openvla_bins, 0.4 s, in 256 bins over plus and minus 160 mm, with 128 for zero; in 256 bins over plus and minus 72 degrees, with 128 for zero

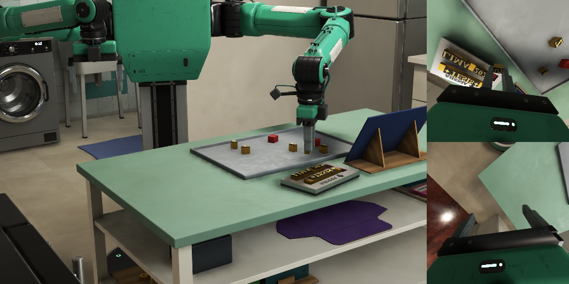R -311 -147 1726, 2 96 29, 99 -6 11, 110. L 259 7 1738, 5 93 36, 34 -36 87, 20. Base. Camera 1450, -2 -96 -29

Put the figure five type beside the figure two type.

128 128 128 128 128 128 255 150 133 117 130 59 108 0 128 128 128
